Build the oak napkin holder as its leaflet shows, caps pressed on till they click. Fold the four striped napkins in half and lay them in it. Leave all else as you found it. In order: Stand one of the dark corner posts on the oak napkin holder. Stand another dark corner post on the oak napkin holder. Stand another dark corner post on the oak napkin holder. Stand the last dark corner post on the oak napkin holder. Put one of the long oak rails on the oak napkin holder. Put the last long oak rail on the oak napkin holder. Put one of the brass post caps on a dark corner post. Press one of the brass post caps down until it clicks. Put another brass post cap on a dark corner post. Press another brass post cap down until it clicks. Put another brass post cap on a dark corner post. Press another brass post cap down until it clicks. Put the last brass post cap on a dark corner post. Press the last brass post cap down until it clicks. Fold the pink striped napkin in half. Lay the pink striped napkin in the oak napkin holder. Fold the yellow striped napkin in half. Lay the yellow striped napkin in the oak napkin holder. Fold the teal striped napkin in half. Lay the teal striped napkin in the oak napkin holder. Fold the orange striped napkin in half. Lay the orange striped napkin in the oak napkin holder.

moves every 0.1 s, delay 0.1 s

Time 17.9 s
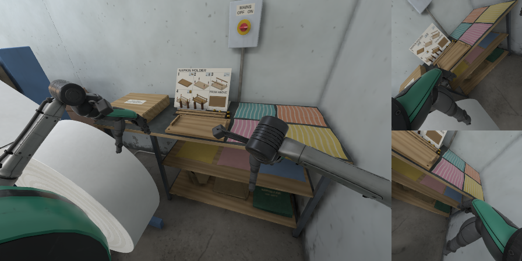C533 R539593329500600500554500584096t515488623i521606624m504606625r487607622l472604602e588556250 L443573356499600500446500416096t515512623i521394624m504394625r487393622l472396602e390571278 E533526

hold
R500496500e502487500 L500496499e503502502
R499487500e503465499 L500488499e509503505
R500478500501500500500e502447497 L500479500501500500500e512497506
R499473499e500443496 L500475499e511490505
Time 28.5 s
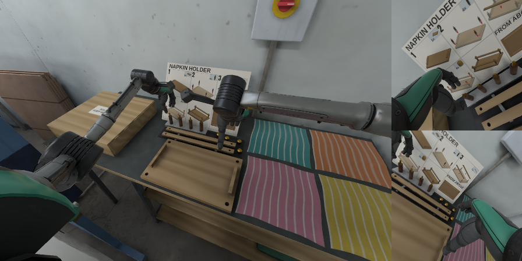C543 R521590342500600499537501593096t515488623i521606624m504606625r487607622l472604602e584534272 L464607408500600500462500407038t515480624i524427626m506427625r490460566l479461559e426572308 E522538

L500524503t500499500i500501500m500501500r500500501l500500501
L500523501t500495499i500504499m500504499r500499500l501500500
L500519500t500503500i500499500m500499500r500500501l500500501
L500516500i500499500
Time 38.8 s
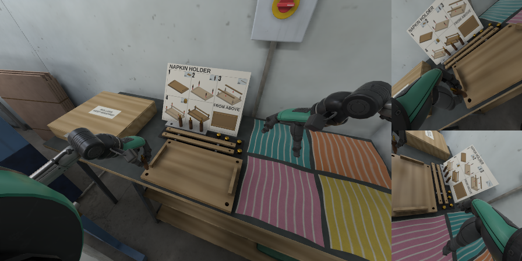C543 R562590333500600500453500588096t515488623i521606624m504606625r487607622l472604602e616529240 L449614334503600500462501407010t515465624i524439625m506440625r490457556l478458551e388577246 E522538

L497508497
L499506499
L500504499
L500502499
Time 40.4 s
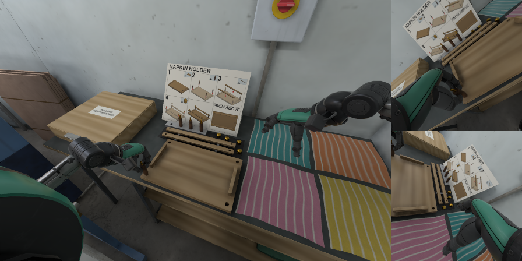C543 R562590333500600500453500588096t515488623i521606624m504606625r487607622l472604602e616529239 L448620333502600499462500407010t515465624i524440625m506440624r490457556l478458551e389578241 E522538

L500505500
L501505500
L501505500
L500505500
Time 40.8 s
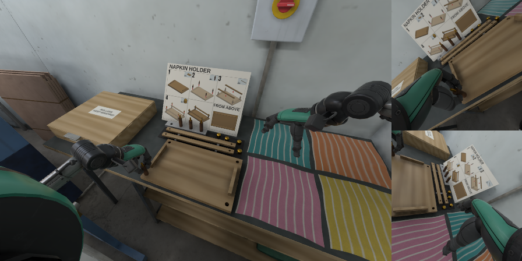C543 R562590333500600500453500588096t515488623i521606624m504606625r487607622l472604602e616529239 L448622333503600499462500408010t515465624i524440625m506440624r490457556l478458551e389578241 E522538

L499504500
L500503500
hold
hold
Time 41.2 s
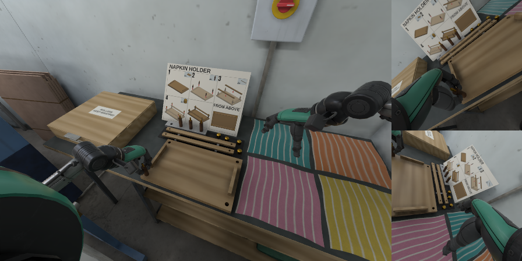C543 R562590333500600500453500588096t515488623i521606624m504606625r487607622l472604602e616529240 L448623333503600499462500408010t514465624i524440625m506440624r490457556l478458551e389578241 E522538

hold
L499503500t503482494i498510496m500508497
Lt503479493i497512496m500509497
L499504500
L499505500
L499506500t503481493i498511496m500508497
L499507500t502483494i499509496m500506497
Lt502485495i499508497m500505498
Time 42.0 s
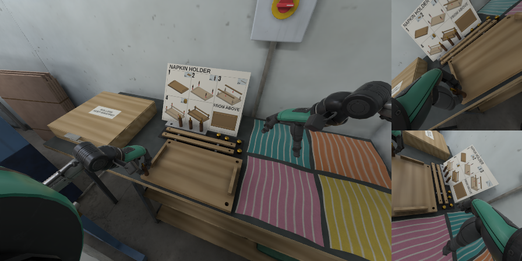C543 R562590333500600500453500588096t515488623i521606624m504606625r487607622l472604602e616529240 L448623333503600500462501408009t515465624i523440625m507441624r490457556l478458551e389578241 E522538

L499506499t502486495
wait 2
Lt502485495m499506498
Lt502484494i498509497m499507497
Lt502483494
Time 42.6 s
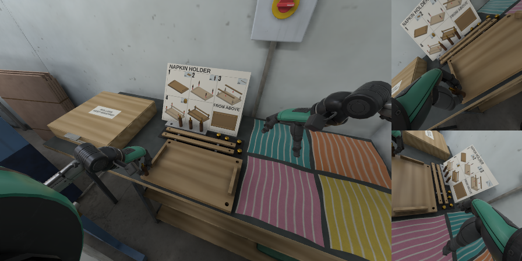C543 R562590333500600500453500588096t515488623i521606624m504606625r487607622l472604602e616529240 L448624333503600500462501408010t515465624i524440624m506440624r490457556l478458551e389579241 E522538

L500502500
L500501500i498510497m500507497
L500499499t502482494
L499498499
L500498500
L500498500t502484494
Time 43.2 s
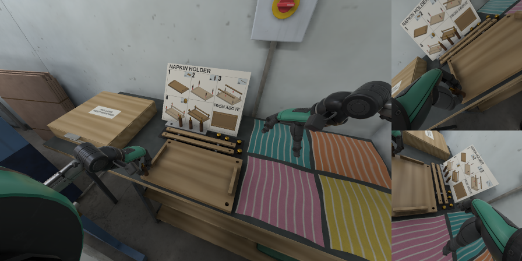C543 R562590333500600500453500588096t515488623i521606624m504606625r487607622l472604602e616529239 L448624333503600499462500408010t515465624i523440625m506440624r490457556l478458551e389578240 E522538

L500498500t502486495i499509497m500506497
Lt501487496i499508497m500505498
Lt501488496
Lt501489496i498507497
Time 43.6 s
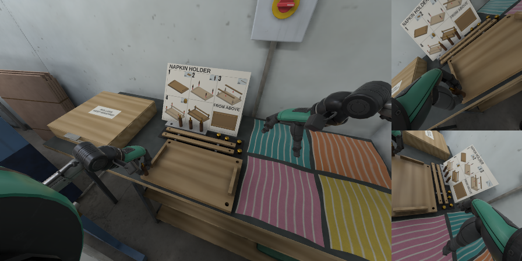C543 R562590333500600500453500588096t515488623i521606624m504606625r487607622l472604602e616529239 L448623333503600499462500408010t515465624i524440625m506440624r490457556l478458551e389578241 E522538

Li499506498m500504498
hold
Lt502484495i499508498m500506498
L500501500t502482494i498510497m500507497
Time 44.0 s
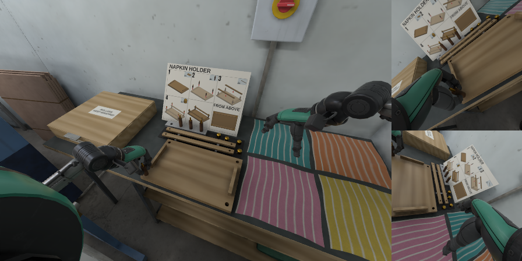C543 R562590333500600500453500588096t515488623i521606624m504606625r487607622l472604602e616529239 L448623333503600499462500408010t515465624i524440625m506440624r490457556l478458551e389578241 E522538

L501502500m500508497
Lt502484494
L500501499t502486495i498509497m500507497
Lt501487496i498508497m500506498
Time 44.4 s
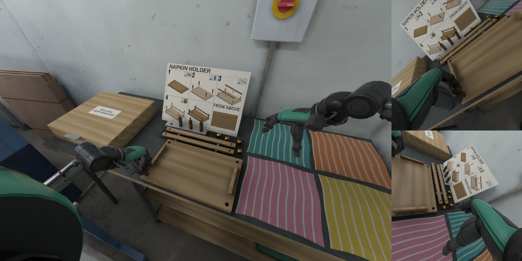C543 R562590333500600500453500588096t515488623i521606624m504606625r487607622l472604602e616529239 L448624333502600499462500408010t515465624i523440625m506440625r490457556l478458551e389579241 E522538

Lt501488496i499507497m500505498
Lt501491497i499505498m500504498
Lt500497499i500502499m500501499
L500500500t500501500i500499500m500499500
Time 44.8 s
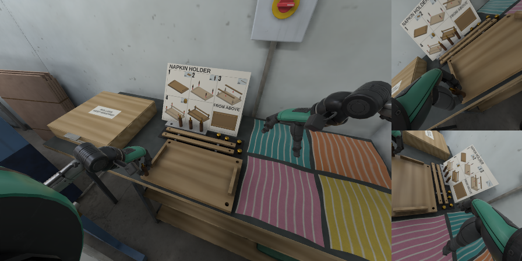C543 R562590333500600500453500588096t515488623i521606624m504606625r487607622l472604602e616529239 L448624333503600499462500408010t515466624i523440625m507440625r490457556l478458551e389579241 E522538

Li500499500m500499500
Lt500502500i500498500m500498500
Lt500502500i500498500m500497500
Lt500503500i500497500m500496500
Lm500498500
Lt500503500r500500503l500501501
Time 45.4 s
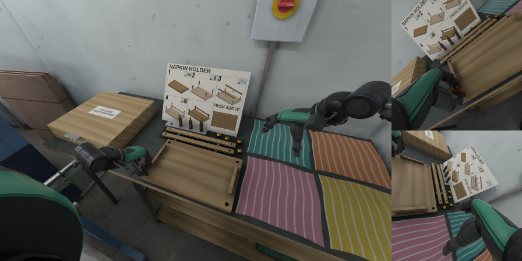C543 R562590333500600500453500588096t515488623i521606624m504606625r487607622l472604602e616529239 L448624333502600499462500408017t514469624i524437625m507436625r490457556l478458551e389579241 E522538

Lr500502506l501502505
Lr500504506l500502504
Li500499501m500499501r500502505l501502504
Lt501500500r500499503l501502503
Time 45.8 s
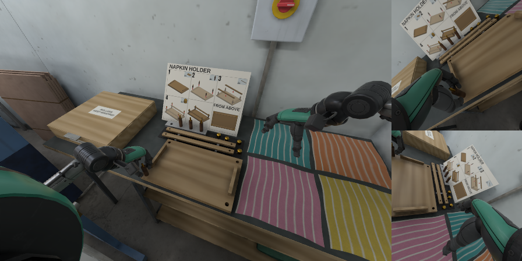C543 R562590333500600500453500588096t515488623i521606624m504606625r487607622l472604602e616529239 L448624333502600499462500408021t514471624i524435625m507435625r490458560l478460554e389579241 E522538

Lr500499503l501501503
L500497500r500500502
L500494500
L500490500r500501501l500499501
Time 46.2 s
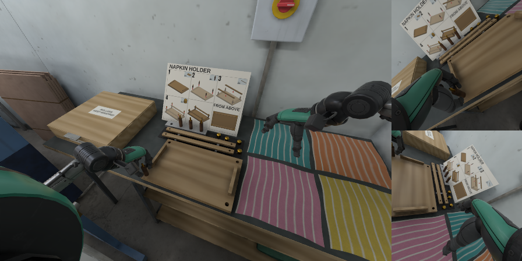C543 R562590333500600500453500588096t515488623i521606624m504606625r487607622l472604602e616529239 L448624333502600499462500408022t515471624i524434626m507434626r490459564l479462558e389578241 E522538

L500488500
L500486500
L500486499l500500501
L500488500
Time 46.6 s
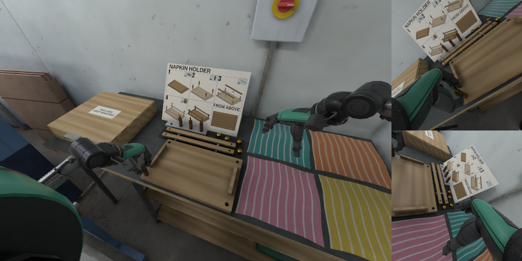C543 R562590333500600500453500588096t515488623i521606624m504606625r487607622l472604602e616529239 L448619333502600499462500408022t515471624i524434626m507434626r490460566l479461559e389578241 E522538

L500493500
L500496500
L500498500
hold
